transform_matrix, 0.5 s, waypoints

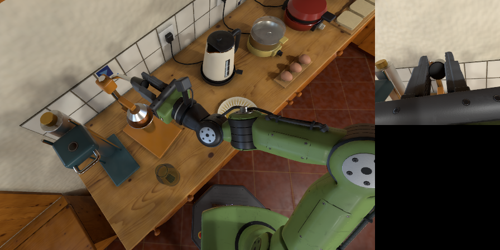R 428 342 1326, 56 83 1, 83 -56 -3, 26. Camera 156 175 1741, 35 10 -93, 5 -100 -8
matrix: 0.022 0.828 0.560 0.428 -0.026 -0.560 0.828 0.342 0.999 -0.033 0.009 1.326; gripper: 0.026

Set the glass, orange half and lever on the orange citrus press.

matrix: 0.150 0.842 0.519 0.411 0.162 -0.539 0.827 0.315 0.975 -0.040 -0.218 1.234; gripper: 0.010
